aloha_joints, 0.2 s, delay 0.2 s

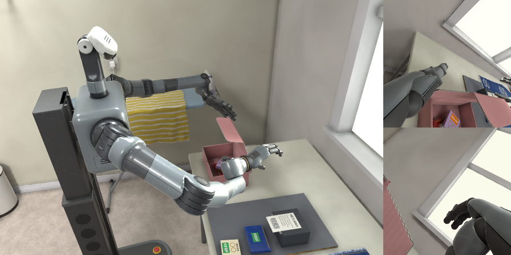R joints 54 58 -86 91 -50 -40 134, 681 -107 236, 69 20 -69, 66 20 72, 70, tips 17 3 124, 27 89 125, 6 90 125, -16 90 121. L joints 33 56 -22 59 124 -78 17, 597 320 242, -33 -91 -24, -87 20 44, 28, tips 59 -103 74, 33 -143 97, 6 -153 101, -22 -144 97. Torso joints 716. Base. Camera 159 -996 1034, 18 83 -53, 97 -24 -5
[0.583, 0.984, -0.387, 1.035, 2.169, -1.362, 0.300, 0.29, 0.059, -0.103, 0.074, 0.033, -0.143, 0.097, 0.006, -0.153, 0.101, -0.022, -0.144, 0.097, 0.943, 1.005, -1.510, 1.581, -0.865, -0.698, 2.343, 0.73, 0.017, 0.003, 0.124, 0.027, 0.089, 0.125, 0.006, 0.090, 0.125, -0.016, 0.090, 0.121, 0.716, 0.000, 0.000, 0.000]

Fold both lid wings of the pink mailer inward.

[0.484, 1.002, -0.346, 1.137, 2.204, -1.256, 0.298, 0.29, 0.058, -0.104, 0.074, 0.033, -0.143, 0.096, 0.006, -0.153, 0.102, -0.022, -0.144, 0.097, 0.940, 0.988, -1.510, 1.581, -0.855, -0.711, 2.326, 0.73, 0.017, 0.003, 0.124, 0.028, 0.089, 0.125, 0.006, 0.089, 0.125, -0.016, 0.090, 0.121, 0.715, 0.000, 0.000, 0.000]
